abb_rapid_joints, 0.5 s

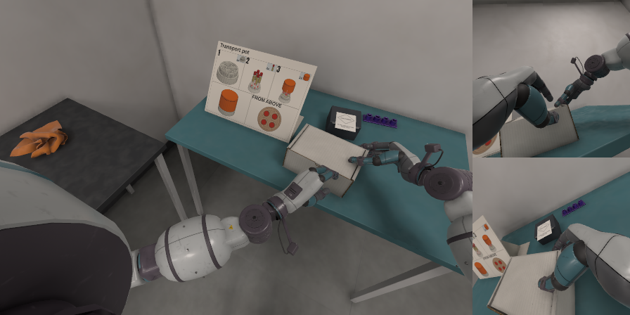R joints 43 39 -40 95 67 -39 61, 745 -89 102, 0 87 -48, 97 -13 -22, 50, tips 26 10 154, 21 106 155, 9 54 93. L joints 9 26 -37 119 -69 -19 98, 565 -29 121, 74 -50 -45, -50 4 -87, 16, tips 22 -32 153, 23 -83 155, 8 -54 93. Torso joints 549. Base. Head 29 50. Camera 121 37 673, 56 31 -77, 48 -88 0
T_ROB_R: MoveAbsJ [42.8,39.5,-40.2,94.6,67.3,-39.2,60.8], vmax, fine, tool0;
T_ROB_R: g_MoveTo 49.8;
T_ROB_R: Set_thumb [25.9,10.0,153.6];
T_ROB_R: Set_index [21.2,106.3,154.6];
T_ROB_R: Set_middle [8.5,54.2,93.2];
T_ROB_L: MoveAbsJ [9.0,26.5,-37.3,119.4,-69.4,-19.0,98.3], vmax, fine, tool0;
T_ROB_L: g_MoveTo 16.3;
T_ROB_L: Set_thumb [21.8,-32.1,153.4];
T_ROB_L: Set_index [23.1,-83.5,154.7];
T_ROB_L: Set_middle [8.1,-54.1,92.5];
Set_torso [548.7];
Set_base [0.0,0.0,0.0];
Set_head [28.8,50.5];

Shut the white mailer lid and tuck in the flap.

T_ROB_R: MoveAbsJ [45.0,38.9,-40.4,92.5,70.6,-44.5,63.4], vmax, fine, tool0;
T_ROB_R: g_MoveTo 50.3;
T_ROB_R: Set_thumb [12.7,9.1,152.1];
T_ROB_R: Set_index [21.3,105.8,154.6];
T_ROB_R: Set_middle [7.8,54.2,92.8];
T_ROB_L: MoveAbsJ [9.2,26.6,-37.3,119.5,-69.1,-19.1,98.1], vmax, fine, tool0;
T_ROB_L: Set_thumb [21.7,-32.3,153.3];
T_ROB_L: Set_index [22.5,-83.8,155.0];
T_ROB_L: Set_middle [8.0,-54.2,92.3];
Set_base [-0.1,0.0,0.0];
